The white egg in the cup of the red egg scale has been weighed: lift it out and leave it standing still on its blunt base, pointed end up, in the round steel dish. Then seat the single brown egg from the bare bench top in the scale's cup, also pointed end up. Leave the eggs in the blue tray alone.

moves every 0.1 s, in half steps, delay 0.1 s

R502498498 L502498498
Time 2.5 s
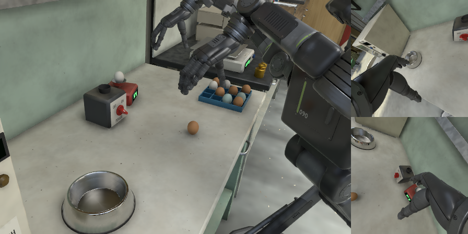C532 R503585512500600500406500466096t515488623i521606624m504606625r487607622l472604602e583565566 L525582424500600500594500534096t515512623i521394624m504394625r487393622l472396602e579549360

hold
Ri501500500r500489501l500498501
Ri502500500m501500500r500458494l502476507
Ri502500500m502500500r502437467l506446496
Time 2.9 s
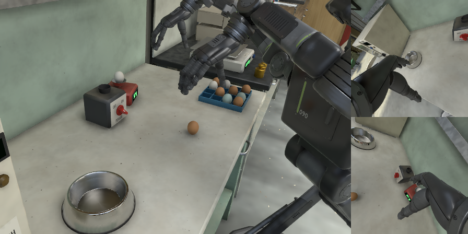C532 R504585512500600500406500466096t515488623i521606624m504606625r487604622l472604603e583565566 L525582424500600500594500534096t515512623i521394624m504394625r487393622l472396602e579549360

Rm502500500r503451448l507440468
Rl505463455
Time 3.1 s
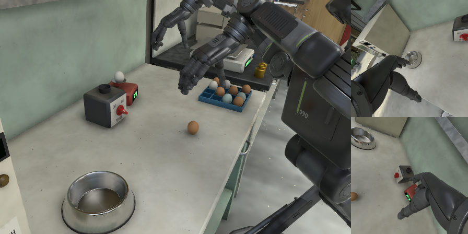C532 R504585512500600500406500466096t515488623i523605624m505606625r488561612l474575609e583565566 L525582424500600500594500534096t515512623i521394624m504394625r487393622l472396602e579549360

Rl501490466
Rl500500486
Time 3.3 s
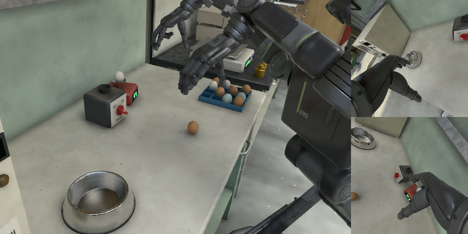C532 R504585512500600500406500466096t515488623i523606624m506606625r490540574l479538576e583565566 L525582424500600500594500534096t515512623i521394624m504394625r487393622l472396602e579549360

Rr500500498l500502495
R500496500r500501496l500501497
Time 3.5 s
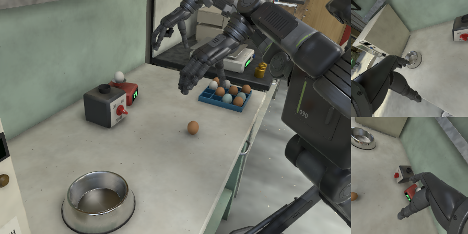C532 R504585512500600500406500466096t515488623i523606624m506606625r490540571l478538563e583565566 L525582424500600500594500534096t515512623i521394624m504394625r487393622l472396602e579549360

R496496506498502500500
R491496515496504502500r500500498
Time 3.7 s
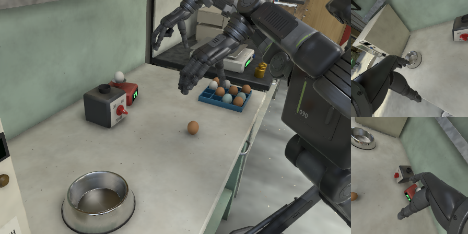C532 R503585512500600500406500466096t515488623i523606624m506606625r490540569l479539561e583565566 L525582424500600500594500534096t515512623i521394624m504394625r487393622l472396602e579549360

R484498527494504502500r500500499e503522508
R479498542492506503500e503526508
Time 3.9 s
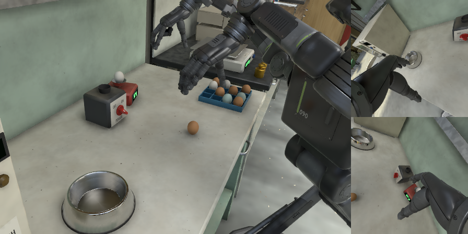C532 R503585514500600499405499468096t515488623i523606624m506606625r490540567l478539560e582567567 L525582423500600500594500534096t515512623i521394624m504394625r487393622l472396602e579549360

R472500552490508503500e501536510
R467506559488510505500e495544508
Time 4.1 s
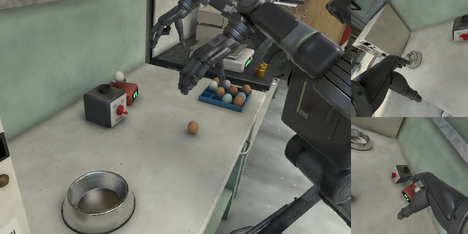C532 R500585518499600496405498469096t515488623i523606624m506606625r490540566l478539560e583569567 L525582424500600500594500534096t515512623i521394624m504394625r487393622l472396602e579549360

R461512565488510503500e491548507
R457520570488510503500e488552505
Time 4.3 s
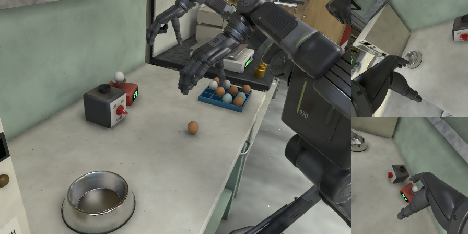C532 R497585524497600492404495473096t515488623i523606624m506606625r490540566l478539560e582573568 L525582424500600500594500534096t515512623i521394624m504394625r487393622l472396602e579549360

R453528570488510501500e482554501
R449536564488508501500e472556496
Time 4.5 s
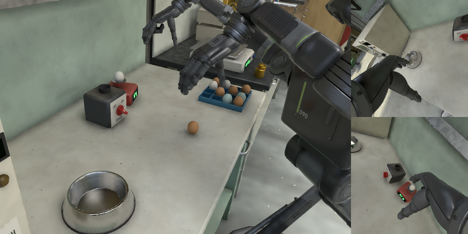C532 R493588531496599487403493476096t515488623i523606624m506606625r490540566l478539560e581578569 L525582424500600500594500534096t515512623i521394624m504394625r487393622l472396602e579549360

R444546555488506499500e465558489
R441552545490504499500e457552483 Le498500504
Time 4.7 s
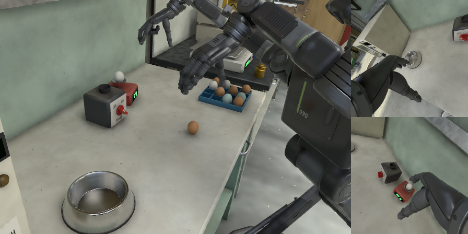C532 R487591537495598483402492480096t515488623i523606624m506606625r490540566l478539560e578583568 L525582424500600500594500534096t515512623i521394624m504394625r487393622l472396602e579549360

R438554533494500498500e452542480
R437550517498498498500e441534471
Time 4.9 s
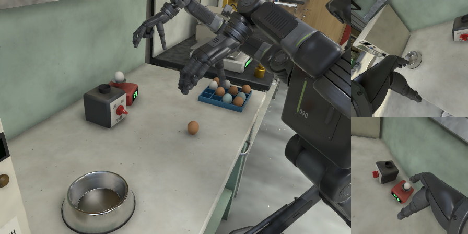C532 R481597542496598478402492481096t515488623i523606624m506606625r490540566l478539560e574589567 L525582424500600500594500534096t515512623i521394624m504394625r487393622l472396602e579549359

R438546505500496498500e439524467
R439540495504494498500e439514463
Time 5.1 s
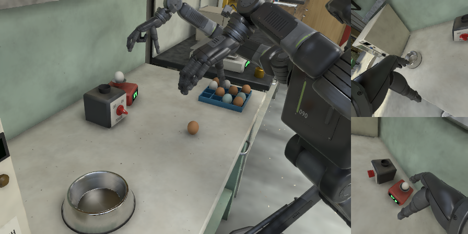C532 R475602545497597477402492481096t515488623i523606624m506606625r490540566l478539560e568593564 L525582424500600500594500534096t515512623i521394624m504394625r487393622l472396602e579549359

R441528489506492498500e439500459
R444518482510492497500e438492455
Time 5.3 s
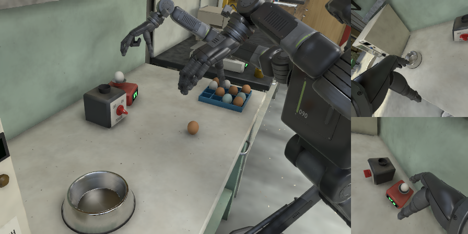C532 R469607545499597477403494478096t515488623i523606624m506606625r490540566l478539560e562594560 L525582424500600500594500534096t515512623i521394624m504394625r487393622l472396602e579549359

R448506480512492499500e444484454
R454496480514492501500e454478457
